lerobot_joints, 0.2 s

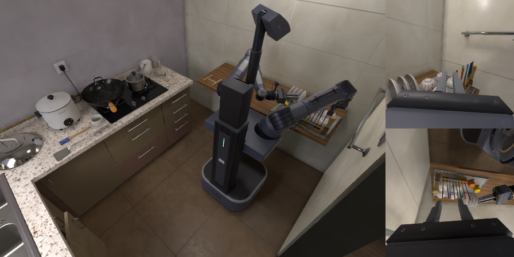R joints 2 -51 -20 119 -15 76 -41, 189 -372 1048, 53 13 -84, -24 97 0, 40. L joints 0 73 51 138 -9 -75 115, 327 -169 938, 56 -83 0, -83 -56 0, 14. Torso joints 421. Base. Camera -914 -439 1782, 49 50 -72, 69 -73 -3
{"right_j1.pos": 2.2, "right_j2.pos": -51.4, "right_j3.pos": -20.5, "right_j4.pos": 119.2, "right_j5.pos": -14.8, "right_j6.pos": 75.8, "right_j7.pos": -40.6, "right_grip.pos": 36, "left_j1.pos": -0.3, "left_j2.pos": 72.5, "left_j3.pos": 50.5, "left_j4.pos": 137.7, "left_j5.pos": -9.1, "left_j6.pos": -75.4, "left_j7.pos": 115.3, "left_grip.pos": 13, "t1.pos": 420.7, "forward.pos": 0.0, "left.pos": 0.0, "turn_left.pos": 0.0}

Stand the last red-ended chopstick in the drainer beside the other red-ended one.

{"right_j1.pos": 2.2, "right_j2.pos": -51.5, "right_j3.pos": -20.5, "right_j4.pos": 119.3, "right_j5.pos": -14.8, "right_j6.pos": 75.7, "right_j7.pos": -40.6, "right_grip.pos": 36, "left_j1.pos": 7.4, "left_j2.pos": 61.8, "left_j3.pos": 56.3, "left_j4.pos": 136.8, "left_j5.pos": -7.0, "left_j6.pos": -59.8, "left_j7.pos": 119.3, "left_grip.pos": 49, "t1.pos": 421.4, "forward.pos": -0.2, "left.pos": 0.1, "turn_left.pos": 0.0}
